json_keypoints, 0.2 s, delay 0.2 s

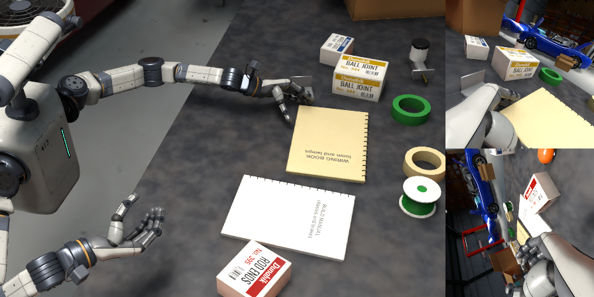R 470 -227 244, 22 86 45, 67 20 -71, 46, tips 15 17 124, 21 77 126, 4 78 125, -12 78 122, -28 80 109. L 663 427 40, 78 -32 -54, -40 -92 -4, 96, tips 15 12 123, 21 -104 125, 4 -106 126, -12 -106 121, -27 -101 104. Camera 859 -894 1066, -24 71 -67, 96 29 -3
{"right": {"points": [443.4, -331.2, 189.5, 448.0, -234.1, 267.0, 491.9, -220.9, 220.2], "thumb": [15.1, 16.6, 124.2], "index": [21.0, 76.8, 125.6], "middle": [4.0, 77.6, 125.3], "ring": [-12.4, 78.2, 121.7], "little": [-27.6, 79.7, 109.0]}, "left": {"points": [569.4, 464.7, 104.1, 640.0, 373.5, 37.3, 686.4, 479.7, 42.0], "thumb": [14.6, 11.9, 123.1], "index": [20.9, -103.7, 124.9], "middle": [3.9, -106.1, 125.5], "ring": [-12.1, -105.9, 121.3], "little": [-27.2, -101.4, 103.8]}}

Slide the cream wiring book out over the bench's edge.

{"right": {"points": [454.5, -293.7, 188.7, 462.6, -209.4, 279.9, 497.9, -184.6, 230.0], "thumb": [15.0, 15.7, 123.5], "index": [20.9, 77.0, 125.6], "middle": [4.1, 77.8, 125.4], "ring": [-12.5, 78.0, 121.7], "little": [-27.0, 79.5, 109.0]}, "left": {"points": [574.4, 475.6, 126.1, 646.2, 396.4, 52.7, 688.1, 484.7, 64.4], "thumb": [14.8, 4.9, 124.8], "index": [20.7, -99.1, 126.0], "middle": [3.9, -99.7, 125.5], "ring": [-12.1, -100.6, 122.0], "little": [-28.0, -99.3, 104.9]}}
